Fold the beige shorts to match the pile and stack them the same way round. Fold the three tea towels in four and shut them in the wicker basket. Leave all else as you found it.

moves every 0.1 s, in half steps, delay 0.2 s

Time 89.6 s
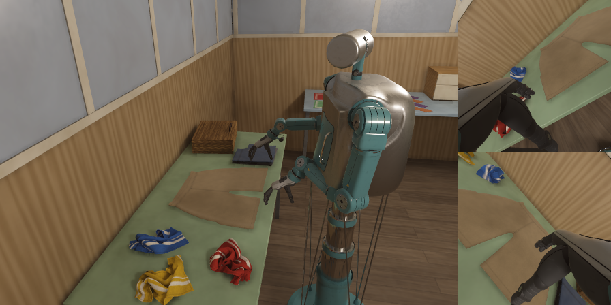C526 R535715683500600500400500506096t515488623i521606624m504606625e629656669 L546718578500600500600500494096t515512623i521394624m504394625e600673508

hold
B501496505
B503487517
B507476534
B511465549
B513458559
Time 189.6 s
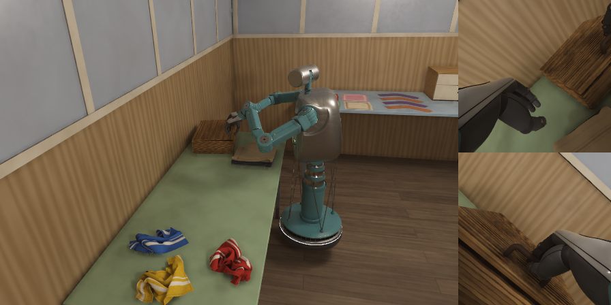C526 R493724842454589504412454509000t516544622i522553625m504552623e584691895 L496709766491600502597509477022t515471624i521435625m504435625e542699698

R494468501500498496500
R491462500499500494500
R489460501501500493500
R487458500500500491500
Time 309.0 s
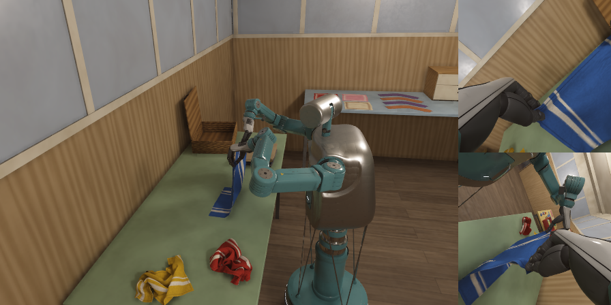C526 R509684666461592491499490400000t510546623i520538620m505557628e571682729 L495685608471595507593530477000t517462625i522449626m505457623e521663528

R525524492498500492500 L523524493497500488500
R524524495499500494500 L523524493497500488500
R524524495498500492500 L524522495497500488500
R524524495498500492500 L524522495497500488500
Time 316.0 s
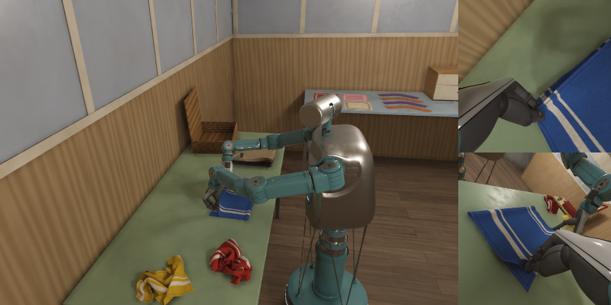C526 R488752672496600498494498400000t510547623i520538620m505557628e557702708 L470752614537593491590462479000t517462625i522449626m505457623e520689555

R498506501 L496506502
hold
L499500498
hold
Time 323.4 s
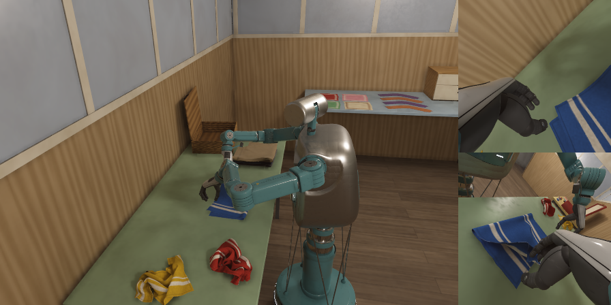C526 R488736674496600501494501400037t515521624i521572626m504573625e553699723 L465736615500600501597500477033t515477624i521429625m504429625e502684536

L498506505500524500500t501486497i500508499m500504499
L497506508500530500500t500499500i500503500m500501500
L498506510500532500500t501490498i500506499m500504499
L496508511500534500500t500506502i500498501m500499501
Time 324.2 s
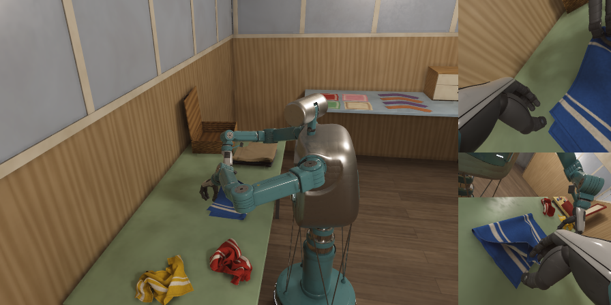C526 R488736674496600501494501400037t515521624i521572626m504573625e553699723 L464738618500600500582500443026t516473624i521432625m504432625e503685533

L496506511500534500500e498492501
L496506511500532500500e497492504
L496506511500532500500e498496505
L498508510500534500500
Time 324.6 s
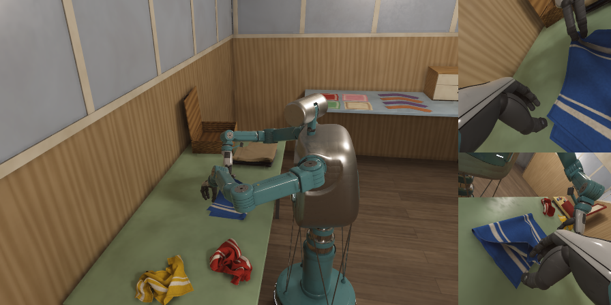C526 R488736674496600501494501400037t515521624i521572626m504573625e553699723 L463740620500600500565500424028t515475625i521432625m504431625e503684533

L498508510500534500500
L498506510500534500500
L497506508500534500500
L497508508500534500500
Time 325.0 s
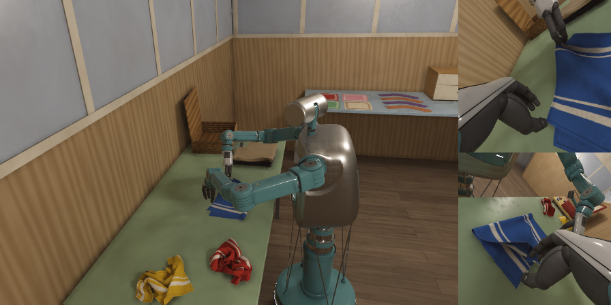C526 R488736674496600501494501400037t515521624i521572626m504573625e553699723 L463741622500600500545500411028t515475625i521432625m504431625e503684535

L497508508500532500500
L498510510500532500500
L498512510500534500500
L500516509500534500500
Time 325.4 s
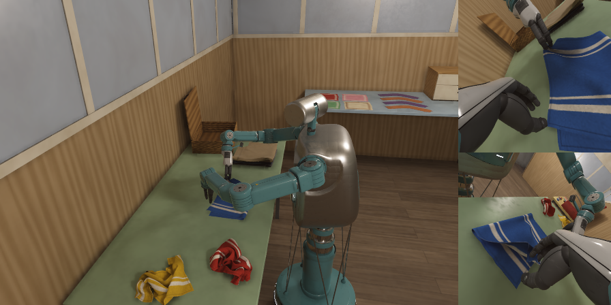C526 R488736674496600501494501400037t515521624i521572626m504573625e553699723 L462743624500600500522500402028t515475625i521432625m504431625e502686539

L500516509500534500500
L499516507500534500500
L499516507499532503500
L499514507499532503500
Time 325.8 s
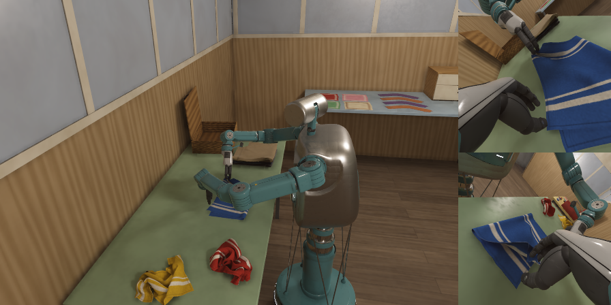C526 R488736674496600501494501400037t515521624i521572626m504573625e553699723 L462746626501600500497500400028t515475625i521432625m504431625e502690545

L501512506500526500500
L500508504500518500500
L501504502500510500500
hold
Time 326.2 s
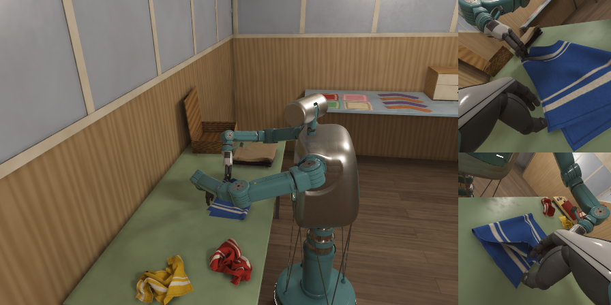C526 R488736674496600501494501400037t515521624i521572626m504573625e553699723 L462749627500600500476500403028t515475625i521432625m504431625e502692553

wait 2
R499502498t500504500i500494500m501495500 L499502498
L499504498
R498502496t500504500i500494500m500495500 L500508500500502500500
R497502495t500504500i500494500m500495500 L500508500
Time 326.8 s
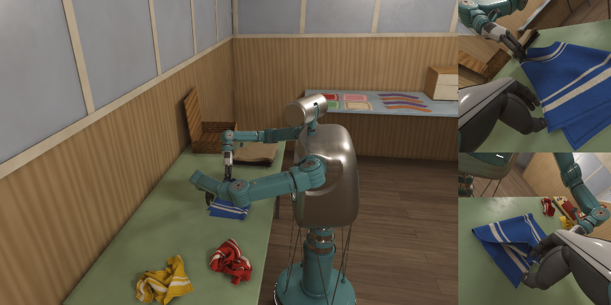C526 R488736674496600501494501400035t515521624i521571626m504572625e553699723 L462749628500600500473500404028t515475625i521432625m504431625e502692555

R497502493i500494500m500495500 L500508500
R497502493t500503500i500494500m500495500 L500508500498502501500
R497504493t500504501i500494500m500494500 L500508500
R497504495i500494500m500494500 L502508499500502500500
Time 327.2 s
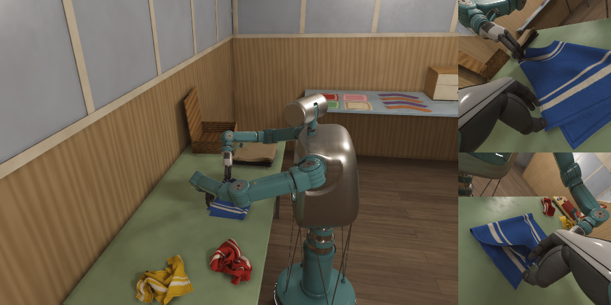C526 R488737673496600501494501400023t515526624i521563626m504565626e552699723 L462751627500600500473500404028t515475625i521432625m504431625e502693556

R497504495t500504500i500494500m500494500 L502508499
R497502493t500506500i500493500m500494500 L499508498
R497502493t500507499i500493499m500494499 L500508500500502500500
R495502494i500493499m500494500 L500508500
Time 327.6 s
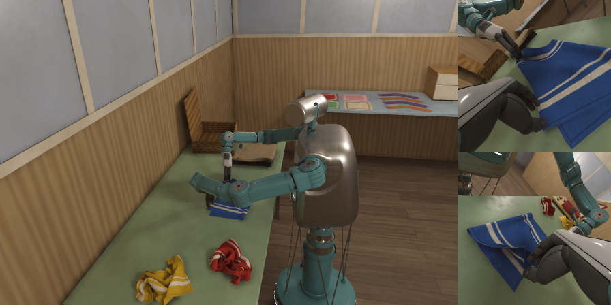C526 R487738672496600501494501400013t515530625i522556626m504559626e551700722 L462752627500600500471500404028t515475625i521432625m504431625e502694557

R496502495t500506500i500494499m500494500 L502506499e498496501
R498502496m500495500 L502506499
Rt500505500m500494499 L499502498
Rt500507499
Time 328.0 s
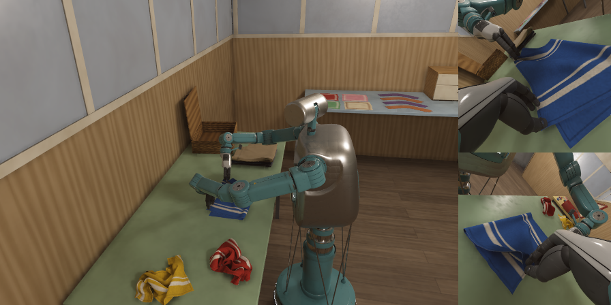C526 R486738670496600501494501400000t515536624i522549625m504552626e550700721 L462754627500600500470500404028t515475625i521432625m504431625e502694557

Rt500508499
Rt500508499 L500500500
Rt500508499
Rt501510497i499495498m501495498 L500502500
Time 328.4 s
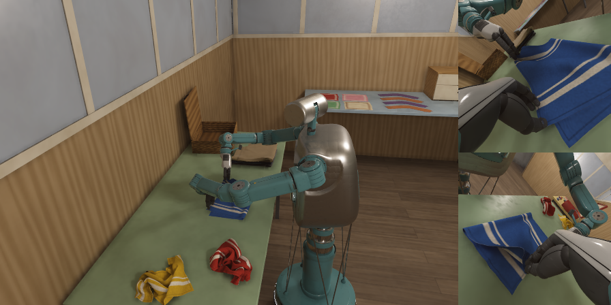C526 R486738670496600501494501400000t515538625i522547625m504549626e550700721 L462754627500600500470500404028t515475625i521432625m504431625e502694557

Rt502525490i497486494m501490495 L500504500
Rt505537480i496478488m502485491 L500506500
Rt506541476i496477486m502484490 L500506500
Rt506540477 L500506500
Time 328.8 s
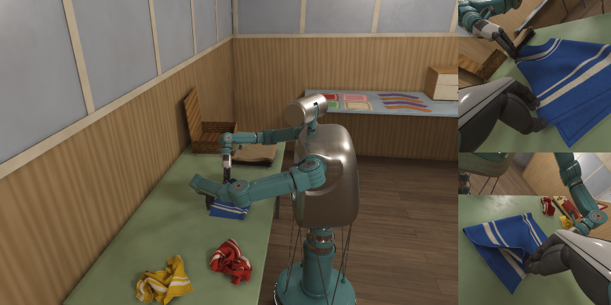C526 R486738670496600501494501400000t515539626i522546624m504550627e550700721 L462755627500600500470500404028t515475625i521432625m504431625e502694557

L500504500
L500504500
L500506500
hold
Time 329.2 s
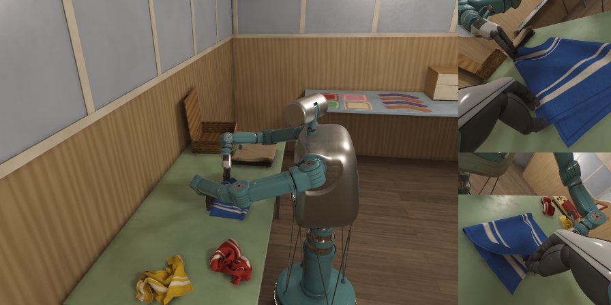C526 R486738670496600501494501400000t513543624i521545624m503550627e550700721 L462756627500600500470500404028t515475625i521432625m504431625e503695558

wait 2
Lt499500500
Li500499501
hold
Lt500500499i500498500
Lt500495500i500503500m500504500
Lt500494500i500505500m500505500
Lt500496500i500504500m500505500
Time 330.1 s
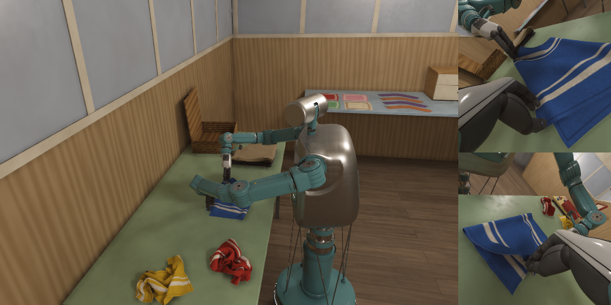C526 R486738670496600501494501400000t513543624i521545624m503550627e550700721 L462756627500600500470500404028t515475624i521433625m504432625e503695558

Lt500495500i500505500m500505500
Lt500495500i500505500m500505500
Li500505500m500505500
Lt500495500i500506500m500505500
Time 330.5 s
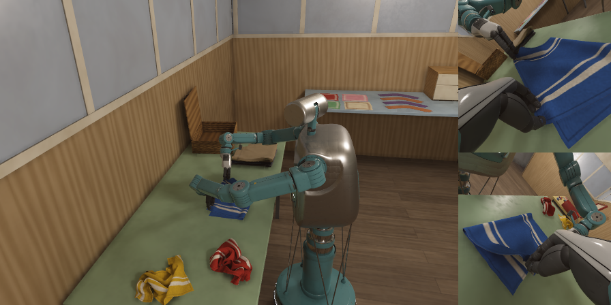C526 R486738670496600501494501400000t513543624i521545624m503550627e550700721 L462756627500600500470500404017t515469624i521437625m504438625e503695558

Lt500495500i500506500m500505500
Lt500495500i500506500m500506500
Lt500495500i500506500m500506500
Lt500494499i500507499m500506499
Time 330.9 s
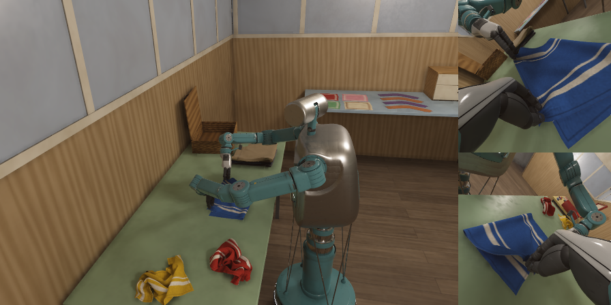C526 R486738670496600501494501400000t513543624i521545624m503550627e550700721 L462756627500600500470500404006t515464625i521443626m504443626e503695558

Lt500493499i500508498m500507499
Lt500494499i500503499m500507499
Li499504499m500502499
L498506496498500501500t502479493i498514495m501507496
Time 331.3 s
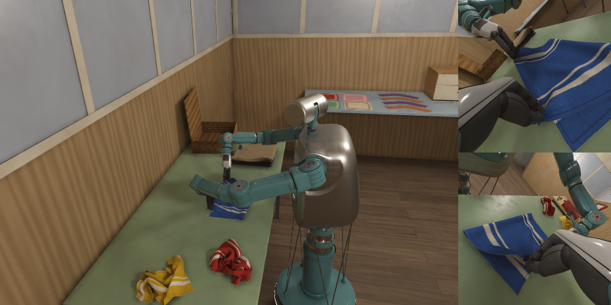C526 R486738670496600501494501400000t513544624i521545624m502550627e550700721 L462756627500600500470500404000t514463625i522447626m504448626e503695558

Lt504466484i497524489m501511493
Lt506459477i497529484m501515491
L501506497
Rt508536479 Li496528485
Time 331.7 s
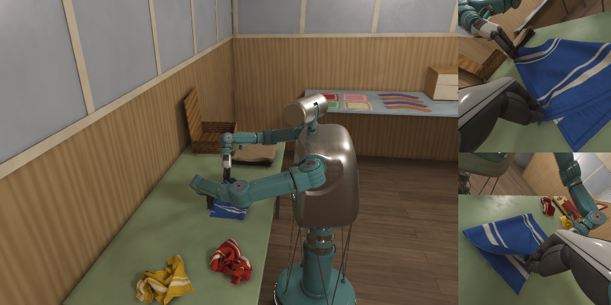C526 R486738670496600501494501400000t513544624i521545624m502550627e550700721 L462756627500600500470500405000t514461625i521448626m504448626e503695558

L500506500
hold
L500506500
hold
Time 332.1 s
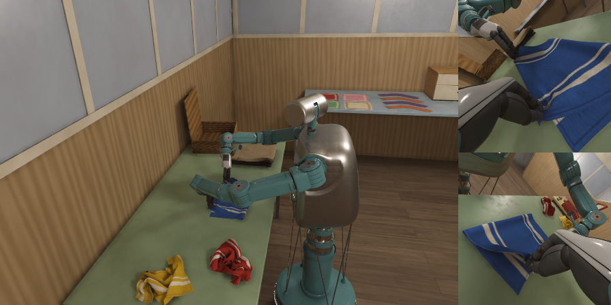C526 R486738670496600501494501400000t513544624i521545624m502550627e550700720 L463756628500600500470500404000t514459625i522448626m505448626e503695558

L500506500
hold
L500506500
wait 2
L502502499
L504496498
L505488497
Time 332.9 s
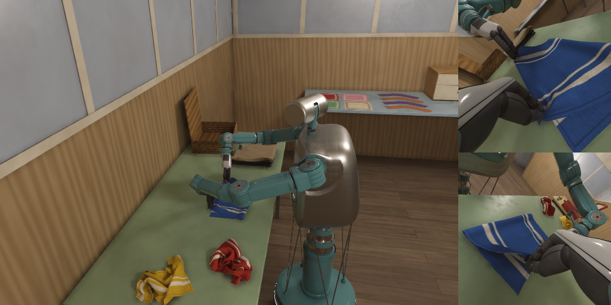C526 R486738670496600501494501400000t513544624i521545624m502550627e550700721 L463756628500600500470500404000t514459625i522448626m505448626e503695558

L505480497
L505476497
L506476499
L504480500
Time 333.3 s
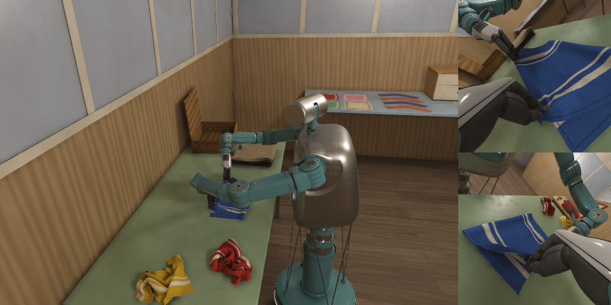C526 R486738670496600501494501400000t512544624i521545624m502550627e550700721 L464753628500600500470499404000t514459625i522448626m505448626e502694556

L502486499
L502494499
hold
hold
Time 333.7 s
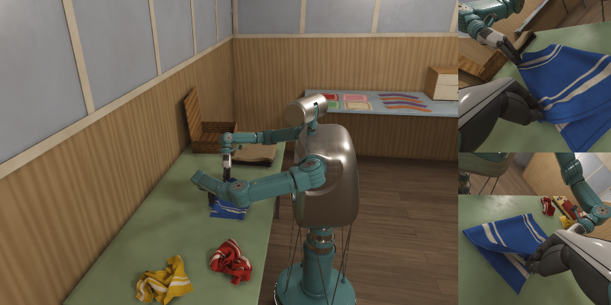C526 R486738670496600501494501400000t512544624i521545624m502550627e550700721 L464749627500600500470499404000t514459625i522448626m505448626e502692554

R505498497 L505494497500498500500
R511494495501500502500 L514486493501496502500
R516490492502500504500 L523478487502492504500
R520488490500500504500 L528472484502490504500
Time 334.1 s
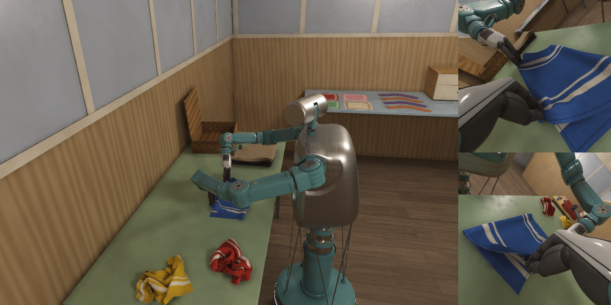C526 R486738670496600501494501400000t512544624i521545624m502550627e551700721 L465749627500600500471499404000t514459625i522448626m505448626e502692553

R522488490500500504500 L530470483502488504500
R524488491500500504500 L532470484502488504500
R523488489502500504500 L532470484503490501500e504478454
R524488491502500504500 L532468484503490501500
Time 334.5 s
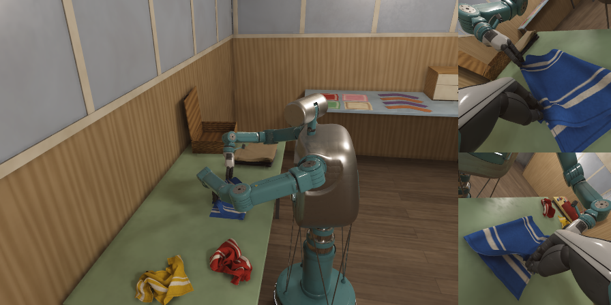C526 R490736668493600502493501400000t513544624i521545624m502550627e553700723 L470743624497600500478500403000t514459625i522448626m505448626e502690542

R524488491500498504500 L532470483502488504500
R524486491500498504500 L532470483502488504500
R523486489502500504500 L532470484502490504500
R523486489502500504500 L532470487501490502500
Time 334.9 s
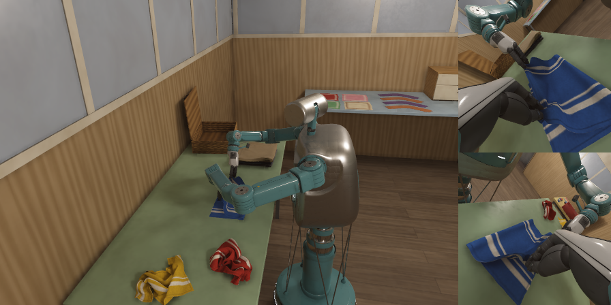C526 R495733666490599502494502400000t513544624i521545624m502550627e557700726 L477736621494600502486501401000t514459625i522448626m505448626e504685532

R524484491500500504500 L533472486501492502500
R527484491 L533472486
R529484491501500502500 L536474487
R531482490 L537474489500500500500
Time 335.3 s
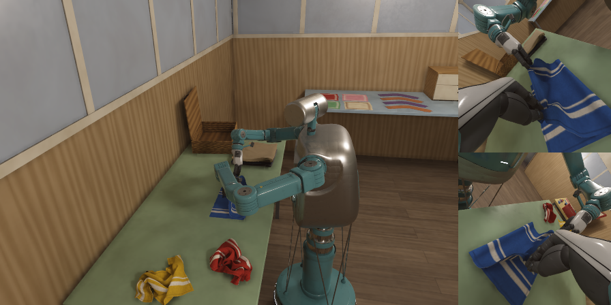C526 R500730664487599503494502400000t513544624i521545624m502550627e559700729 L484730618491600502493501400000t514459625i522448626m505448626e506682525

R531480490501500502500 L537474489
R531480492 L537474489
R531482492 L537476489
R531482490 L537476489500500500500e507480483
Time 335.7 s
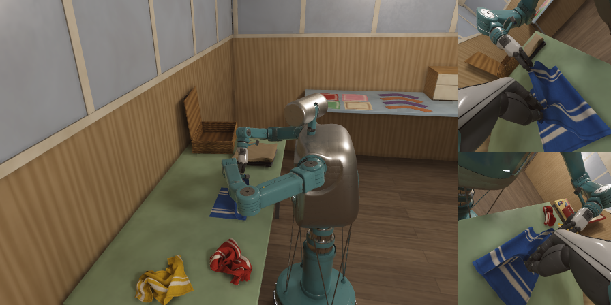C526 R507726662485599504494503400000t513544624i521545624m502550627e561699731 L492724615491600502494502400000t514459625i522448626m505448626e508679521

R531480490499500503500 L536474487
R531480492 L537474489
R531484492 L538476491500500500500
R531484492 L540480490
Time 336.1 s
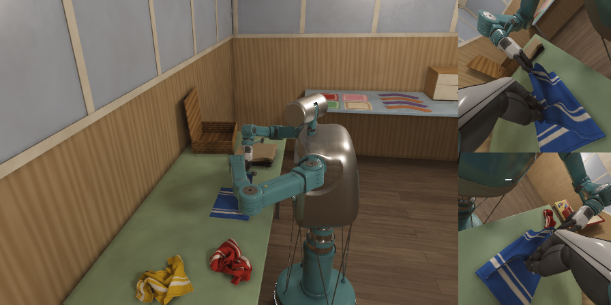C526 R513722660484599504494503400000t513544624i521545624m502550627e564697733 L500719613490600502494502400000t514459625i522448626m505448626e509676517

R533486491 L540482487
R535486490 L540484487
R537488489 L541486489499500498500
R536488492e510486511 L540486490
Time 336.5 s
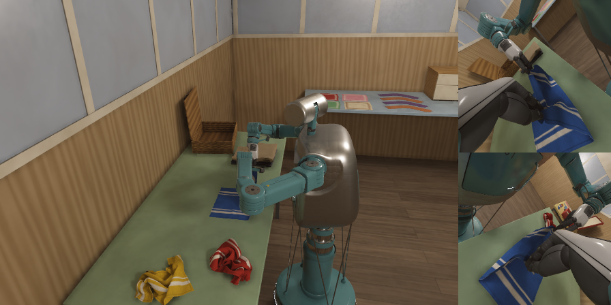C526 R520718658483599504494503400000t513544624i521545624m502550627e565696734 L508714611490599502494502400000t514459625i522448626m505448626e511673514

R528492493 L533488491
R520494495 L523492493499500498500
R512496497 L512496497
hold
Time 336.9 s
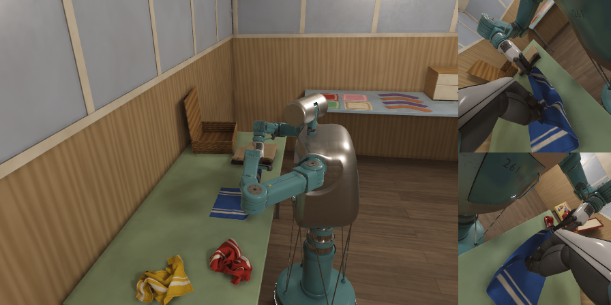C526 R528716656483599504494503400000t513544624i521545624m502550627e567694736 L517711609491600502494501400000t514459625i522448626m505448626e512672512

hold
hold
hold
R500502500501500502500
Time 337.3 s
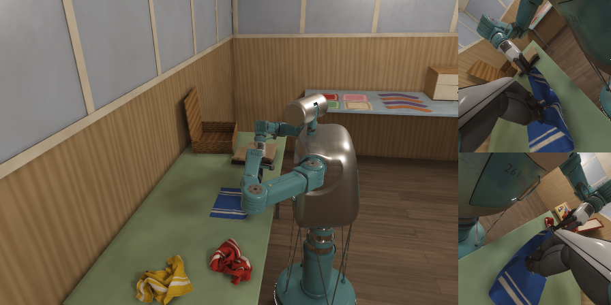C526 R529715656483599504494503400000t513544624i521545624m502550627e567693736 L518711608491600502494501400000t514459625i522448626m505448626e512671512

hold
R500500500
hold
R495502503 L496502502
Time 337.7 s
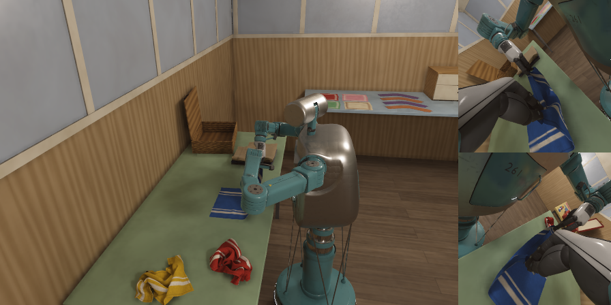C526 R529715656483598504494503400000t513544624i521545624m502550627e567693736 L518711608491600502494501400000t514459625i522448626m505448626e512671512

R488506503 L488508503
R482512504 L478514504
R474518506 L469518506
R470520508 L466520507
R470518508 L466520507501500502500
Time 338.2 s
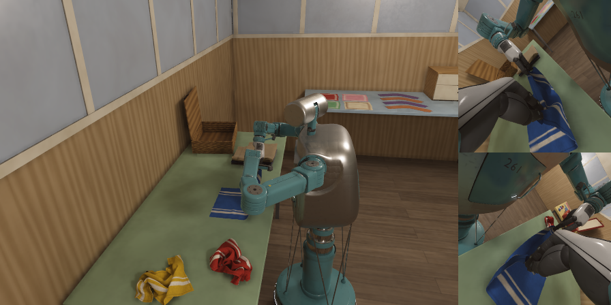C526 R527717656483598504494503400000t513544624i521545624m502550627e567694736 L516712609491600502494501400000t514459625i522448626m505448626e512672513

R470518508 L466520507e497506504
R472520507 L466520507e496504506
R472520507 L466522507
R469520506 L468524507
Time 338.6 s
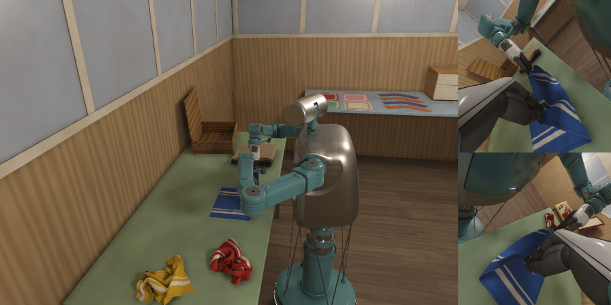C526 R521721658483598504494503400000t512544624i521545624m502550627e566696735 L509717610491600502494501400000t514459625i522448626m505448626e511675514

R469522506502500499500 L468524507501500502500
R470524508 L468524507
R472524507 L470526508
R472522507 L470526508
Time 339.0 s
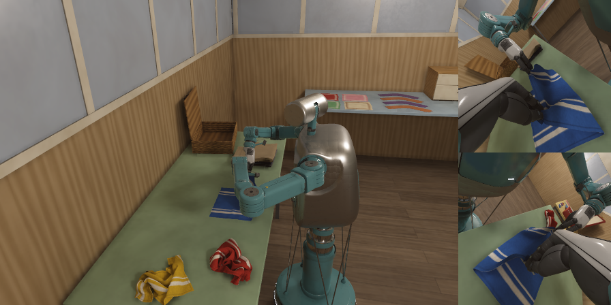C526 R514725659483599504494503400000t512544624i521545624m502550627e564698733 L501722612491600502494502400000t514459625i522448626m505448626e510677516

R470524508499500498500 L469528506
R470524508 L469528506
R471524505499500498500 L471526505
R472524507 L471526505
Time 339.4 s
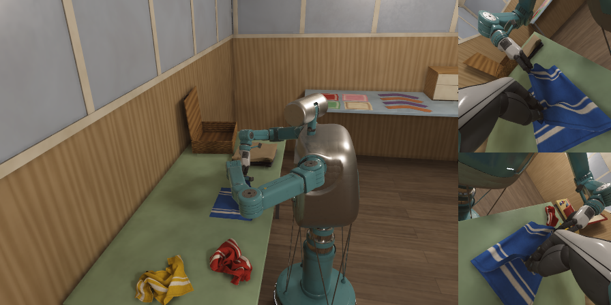C526 R508730661484599504494503400000t512544624i521545624m502550627e563700731 L495727613490600502493502400000t514459625i522448626m505448626e509680518

R472524507499500498500 L469526506
R469524506 L470528508
R469522506501500497500 L470528508
R469522506500500496500 L468526507499500498500
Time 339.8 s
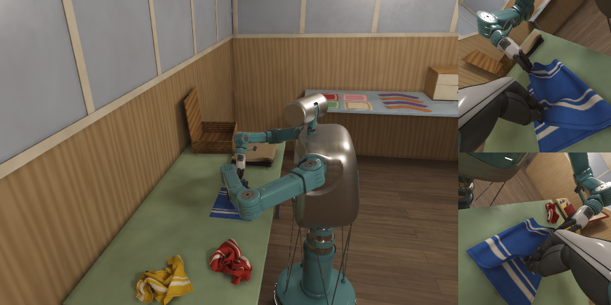C526 R502736662486599504494503400000t512544624i521545624m502550627e560702728 L488733615490600502493502400000t514459625i522448626m505448626e508683521

R470522508497502495500 L468526507
R470522508497500495500 L469526506
R470522508499500494500 L469524506501500497500e493506519
R469522506500500496500 L468524507
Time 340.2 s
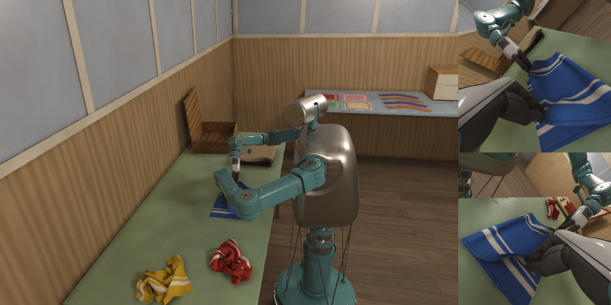C526 R496741663489599503494502400000t512544624i521545624m502550627e557704725 L482739616492600502493501400000t514459625i522448626m505448626e507686525

R469522506500500496500 L468526507
R470522508498500496500 L469528506499500498500
R476518505498500496500 L474522506
R481514502 L480516505
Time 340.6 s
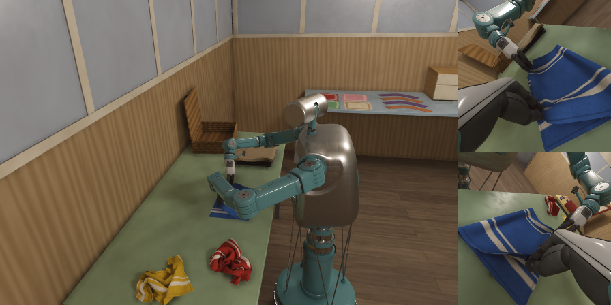C526 R489746664494600502494502400000t512544624i521545624m502550627e553704720 L475745617493600502493502400000t514459625i522448626m505448626e506689529

R488508503501502497500 L490510503
L496504500
R498500501500500500500
R500500500
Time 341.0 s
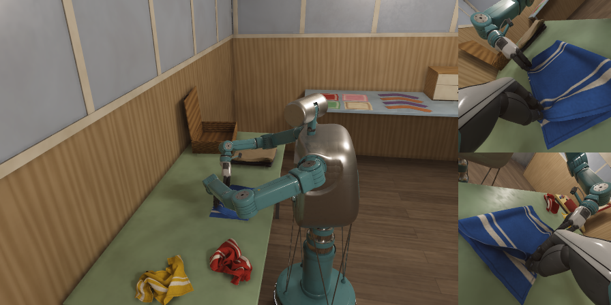C526 R485749665496600501494501400000t512544624i521545624m502550627e550705717 L471748618494600502493502400000t514459625i522448626m505448626e505691533

hold
hold
R498502501 L497502499499498498500
R494506501499500498500 L493506499498498496500
R491510500 L491512500498500496500
